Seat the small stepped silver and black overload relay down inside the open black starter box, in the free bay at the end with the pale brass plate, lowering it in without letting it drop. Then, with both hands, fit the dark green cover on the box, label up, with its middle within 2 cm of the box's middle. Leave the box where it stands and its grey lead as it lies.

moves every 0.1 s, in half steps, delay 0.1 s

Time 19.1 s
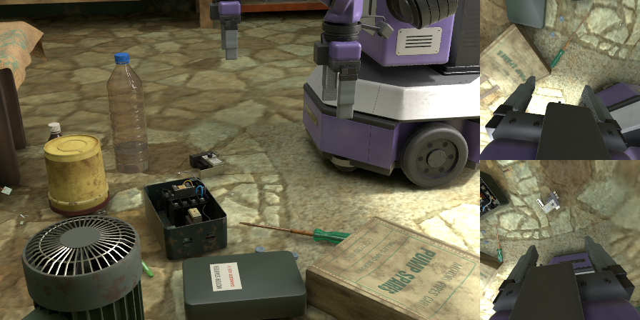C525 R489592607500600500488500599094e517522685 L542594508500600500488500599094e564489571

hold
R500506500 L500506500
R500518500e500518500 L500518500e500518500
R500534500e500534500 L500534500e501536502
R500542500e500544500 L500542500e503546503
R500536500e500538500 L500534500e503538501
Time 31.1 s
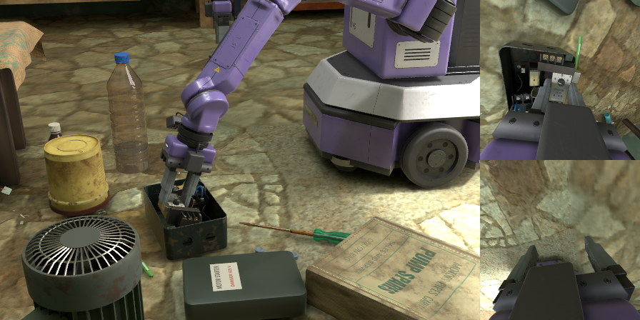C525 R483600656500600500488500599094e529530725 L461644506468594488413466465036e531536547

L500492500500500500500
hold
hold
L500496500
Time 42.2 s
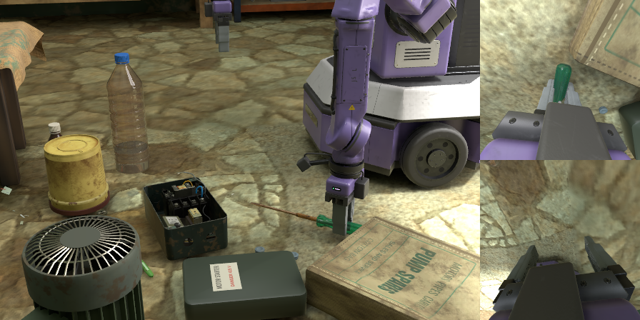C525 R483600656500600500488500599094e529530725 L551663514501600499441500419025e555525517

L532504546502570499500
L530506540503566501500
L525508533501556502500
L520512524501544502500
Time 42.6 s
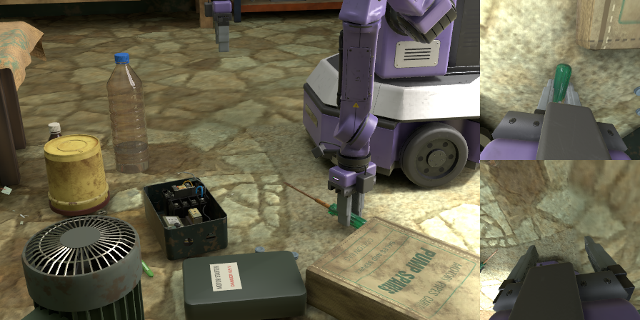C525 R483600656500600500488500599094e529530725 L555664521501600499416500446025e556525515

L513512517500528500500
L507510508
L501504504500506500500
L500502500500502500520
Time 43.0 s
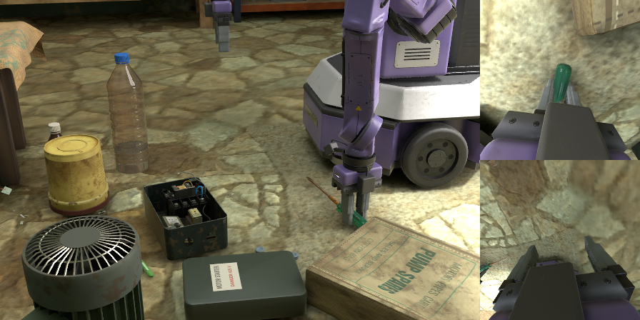C525 R483600656500600500488500599094e529530725 L558666524500600499407500464025e556528513

L500500500
hold
hold
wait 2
L499488498
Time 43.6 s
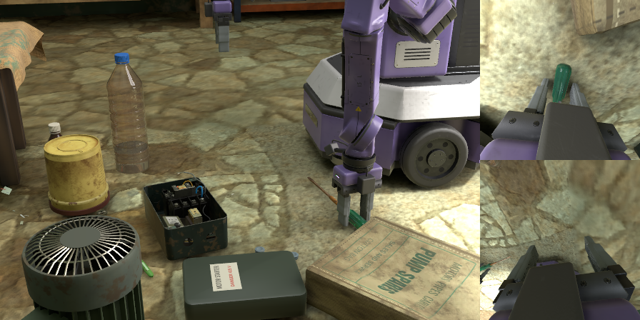C525 R483600656500600500488500599094e529530725 L558666524500600499406500465045e556528513

L497474497
L486454492500502500500
L474440482500504500540
L447442467500508500540
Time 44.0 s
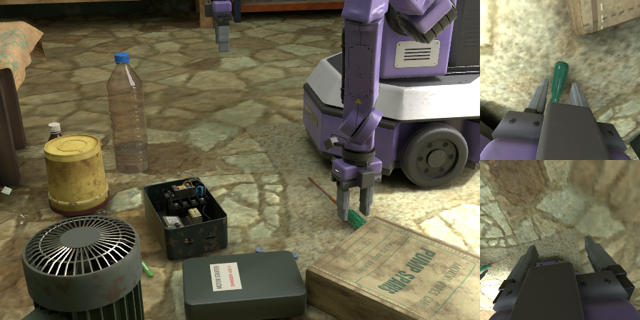C525 R483600656500600500488500599094e529530725 L556660523500600499406500466062e556521518

L423454450500512500532
L400474435500518500500
L387488427500520500500
L381498423500522500500
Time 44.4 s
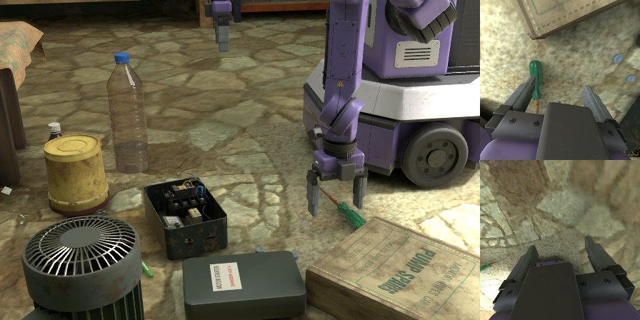C525 R483600656500600500488500599094e529530725 L541654513500600499403500475094e551517528

L379502424500520500500
L389508427500520500500
L400514435500516500500
L423522448500512500500
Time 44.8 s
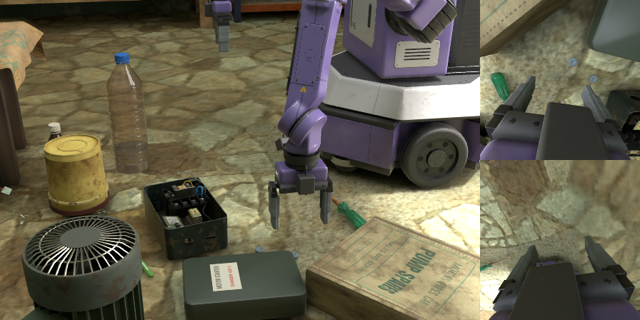C525 R483600656500600500488500599094e529530725 L521655500501600500401501486094e543525530

L443530464
L466528479499504503500
L481520488
L491512493
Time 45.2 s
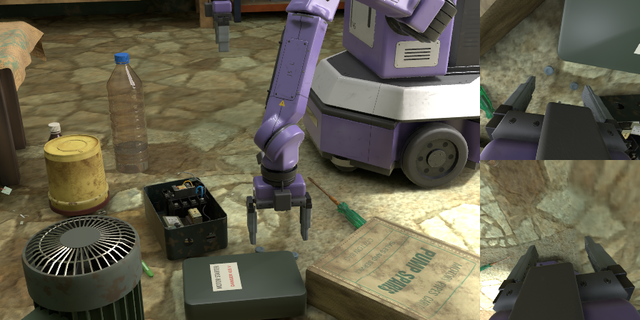C525 R483600656500600500488500599094e529530725 L514659495501600500401501489094e540531529

L497508497
L499504498
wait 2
L500506500
L500512500
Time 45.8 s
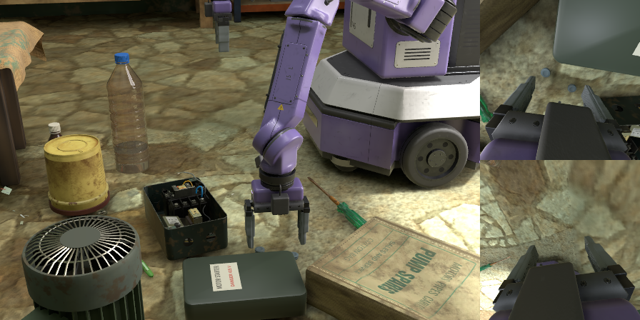C525 R483600656500600500488500599094e529530725 L513660494500600499401500490094e540533528

L500522500500502500500
L500526500500504500500
L500526500500508500500
L498522501500514500500
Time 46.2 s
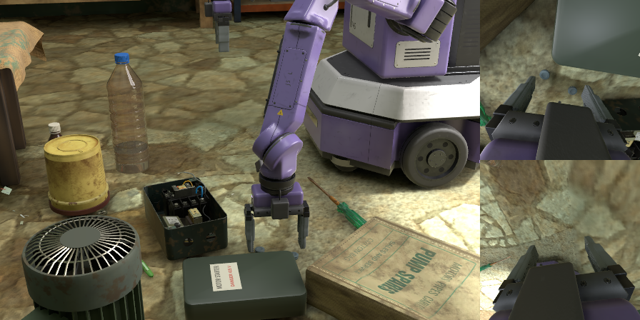C525 R483600656500600500488500599094e529530725 L513664494500600499400500491094e539536527

L500516500500526500500
L500510500500536500500
L500504500500544500500
L498502501500544500492
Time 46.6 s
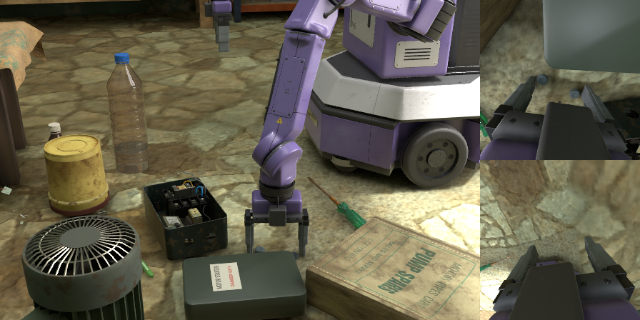C525 R483600656500600500488500599094e529530725 L513667494500600499400500504094e539538525

L498500501500538500500
L500500500500528500500
L500500500500518500500
hold
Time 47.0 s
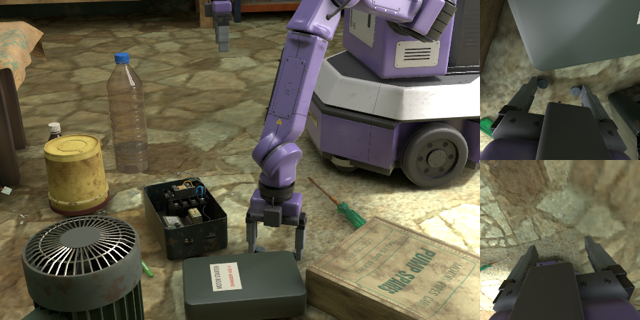C525 R483600656500600500488500599094e529530725 L513667494500600499404500527086e540538524

hold
L500498500500500500478
hold
hold
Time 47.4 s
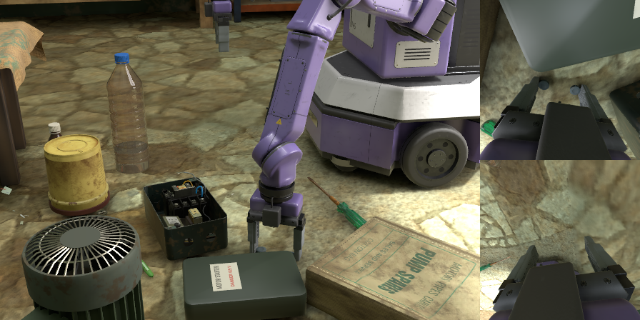C525 R483600656500600500488500599094e529530725 L513667494500600499405500531066e541538523

L500500500
L500500500500500500482
hold
L500500500500500500491
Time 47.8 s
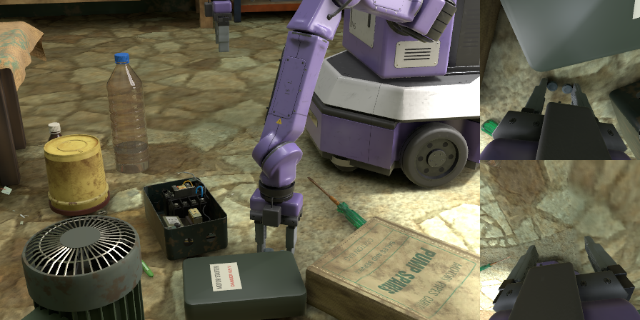C525 R483600656500600500488500599094e529530725 L513667494500600499405500531046e541538523

hold
hold
hold
L506498504500504500500
L512498510500512500500
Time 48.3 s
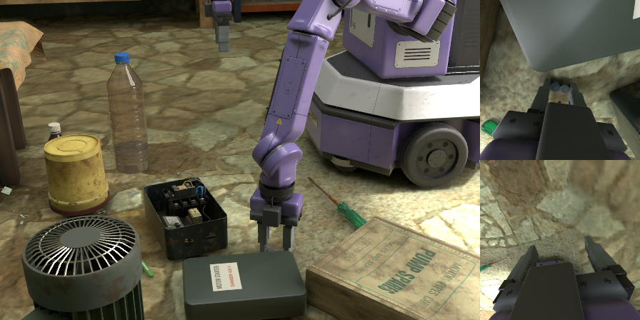C525 R483600656500600500488500599094e529530725 L513667494500600499405500531038e541538523

L529498521500528500500
L546498532500546500500
L561498543500562500500
L573498551500574500500
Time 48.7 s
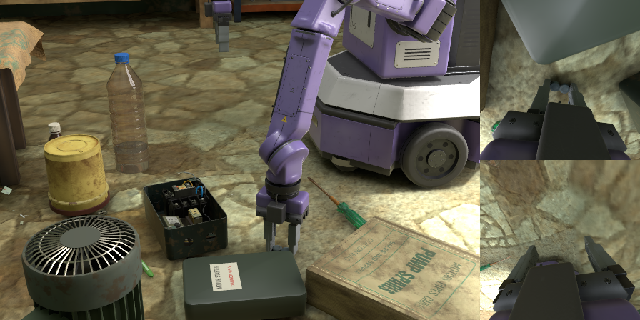C525 R483600656500600500488500599094e529530725 L518667498500600499413500549038e543534522

L579500556500580500500
L581500557500582500500
L581500557502582499500
L579500556502578499500
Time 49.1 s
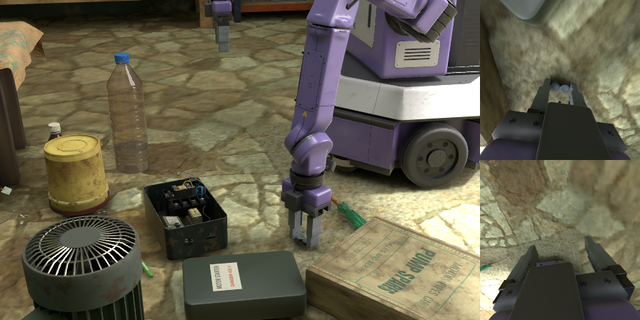C525 R483600656500600500488500599094e529530725 L532667508499600499445500583038e548530520

L569500551500570500500
L557500543500558500500
L539502528500538500500
L523502517499522498500
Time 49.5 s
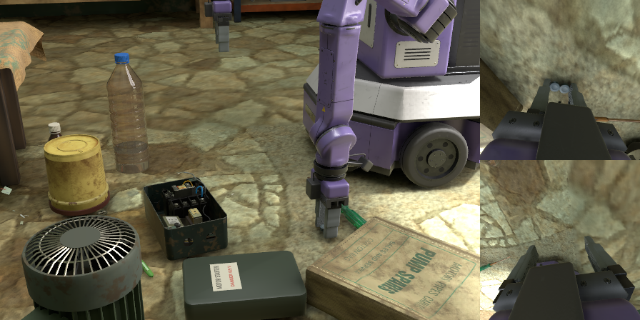C525 R483600656500600500488500599094e529530725 L543667517499600500483500598038e548528521

L511502507
L503500503500504500514
hold
L500500500
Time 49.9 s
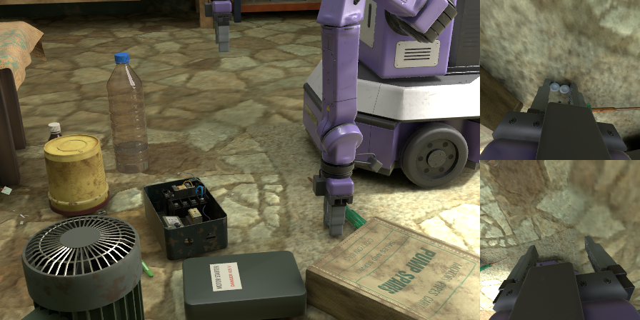C525 R483600656500600500488500599094e529530725 L545667518499600499489501599047e547528522

hold
hold
hold
L499486498
L497470497500504500500
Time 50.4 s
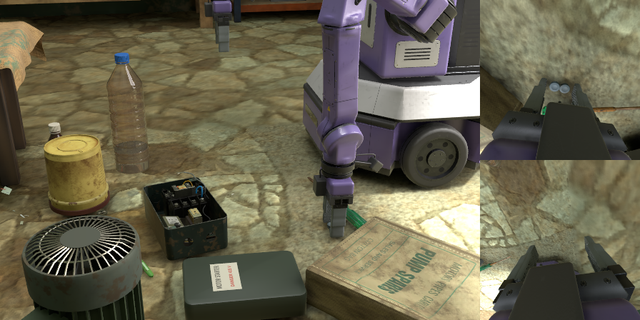C525 R483600656500600500488500599094e529530725 L545667518499600500489500599052e547528521

L489444489500514500500
L478428476500526500540
L456424452500546500540
L435436431500562500524
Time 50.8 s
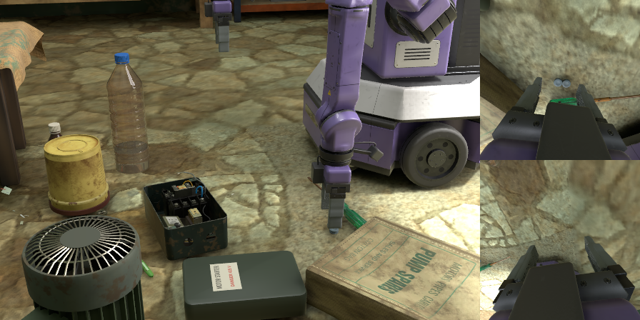C525 R483600656500600500488500599094e529530725 L542656514499600500503500600092e555518522

L416456408499578498500
L405472395499586498500
L398482389500590500500
L395486386500592500500
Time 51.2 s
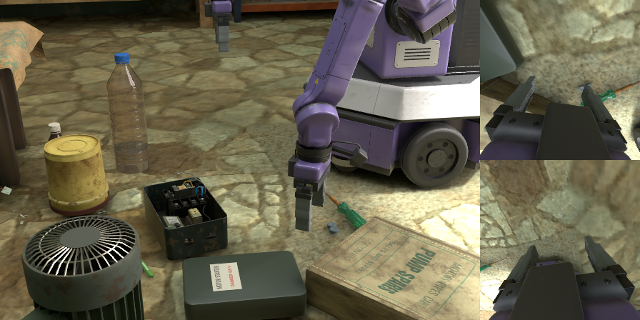C525 R483600656500600500488500599094e529530725 L526649497499600501551500586094e566522510

L396486383498592501500
L397488385498592501500
L402492389498586501500
L410500397498578501500
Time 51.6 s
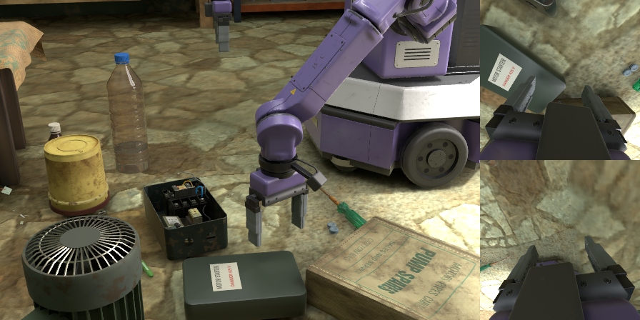C525 R483600656500600500488500599094e529530725 L510647480500600501586499552094e569534502

L424512413499564503500
L438522434501548502500
L458524456501532502500
L472520476501518502500
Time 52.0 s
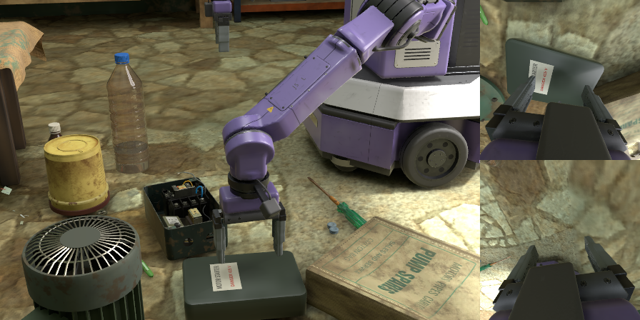C525 R483600656500600500488500599094e529530725 L498649464501600501598499518094e561550501

L483514489499510503500
L490510495
hold
hold
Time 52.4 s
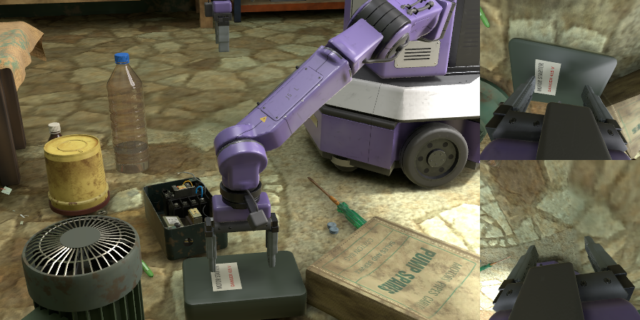C525 R483600656500600500488500599094e529530725 L496651462500600501599500511094e557556503

hold
hold
L501512502
L500522500
L500530500
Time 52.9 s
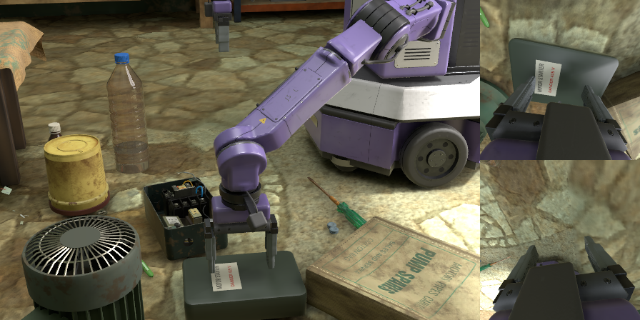C525 R483600656500600500488500599094e529530725 L495652462500600501599500511094e557557503

L500530500
L500528500
L499526503
L497522510500496500500
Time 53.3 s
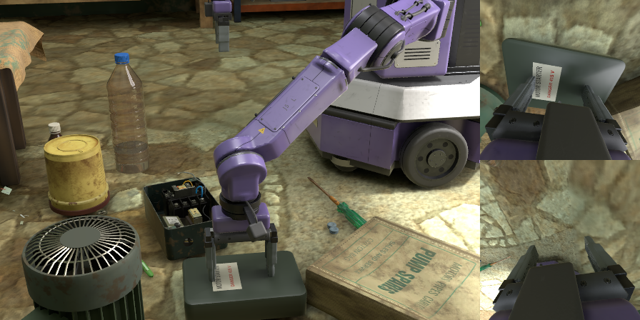C525 R483599657500600500488500599094e529530725 L495656462500600500599500511094e555560504

L493522520500490500500
L491522533503484501500
L490522547503478501500
L496522553503470501500
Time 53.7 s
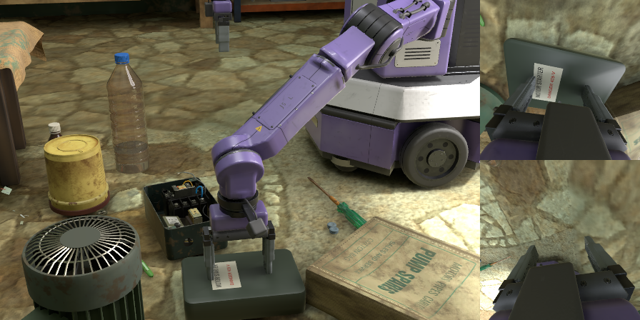C525 R483600656500600500488500599094e529530725 L494656464500600500599500517094e554560504

L502522557503462501500
R499500498 L515522556503456501500
L522522558503454501500
L529522555503452501500
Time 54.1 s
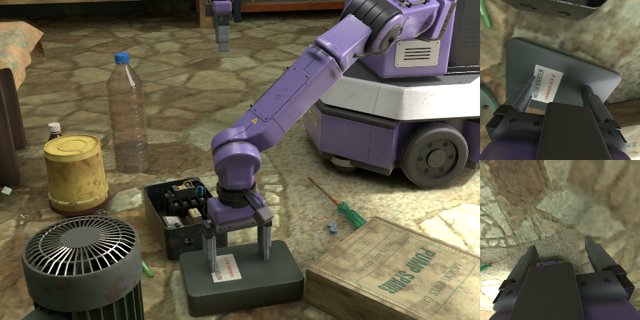C525 R483600657500600500488500599094e529530725 L494656474500600500591500541094e554552505

L535522553501452502500
R500500500 L539522552501450502500
L541522551503452501500
L541522546501454502500
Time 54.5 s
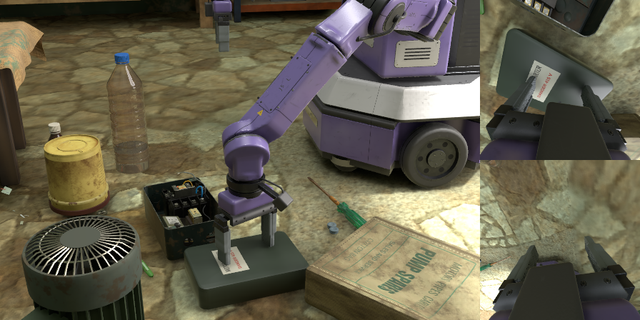C525 R483600657500600500488500599094e529530725 L499656482500600500577500564093e555544506

L540522543501458502500
L534522534501464502500
L528522528501472502500
L520522520501482502500
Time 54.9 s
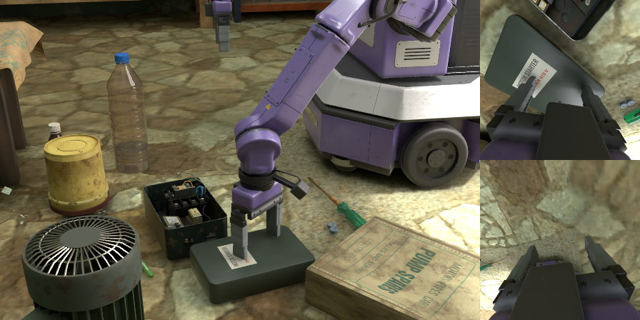C525 R483600657500600500488500599094e529530725 L504656487500600500562500579093e555538508

hold
hold
hold
hold
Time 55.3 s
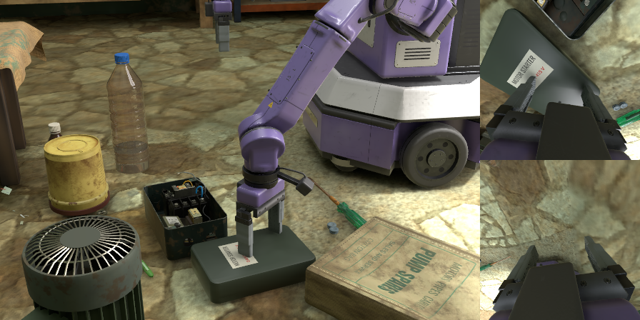C525 R483599657500600500488500599094e529530725 L505656488500600500559500581093e555537509

L503510503501500502500e506504493
L498498501501502502500
L492488497501500502500
L483480489503498503500
L466472479506494504500
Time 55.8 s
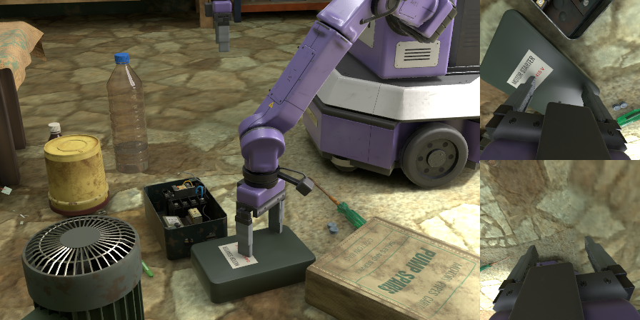C525 R483600657500600500488500599094e530530725 L505656488499600500560500580094e556537508

L450474465510490503500
L434484455512484504500
L425494449515480505500
L422502446517480506500
